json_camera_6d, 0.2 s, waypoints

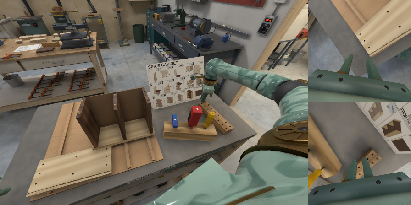R 291 -19 708, 2 71 70, 23 -69 69, 18. L -507 275 387, -20 41 89, 78 62 -11, 40. Base. Head -30 45. Camera 1479, 0 -71 -71
{"right": {"position": [0.291, -0.019, 0.708], "rotation": [-0.972, -0.153, 0.176, 0.233, -0.686, 0.689], "gripper": 0.018}, "left": {"position": [-0.507, 0.275, 0.387], "rotation": [0.600, -0.669, 0.439, 0.775, 0.622, -0.111], "gripper": 0.040}, "base": [0.000, 0.000, 0.000], "head": [-0.525, 0.786]}

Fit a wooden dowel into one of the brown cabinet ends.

{"right": {"position": [0.336, -0.014, 0.738], "rotation": [-0.972, -0.152, 0.177, 0.232, -0.690, 0.686], "gripper": 0.018}, "left": {"position": [-0.508, 0.276, 0.387], "rotation": [0.600, -0.669, 0.440, 0.775, 0.622, -0.111], "gripper": 0.040}, "base": [0.000, 0.000, 0.000], "head": [-0.522, 0.785]}
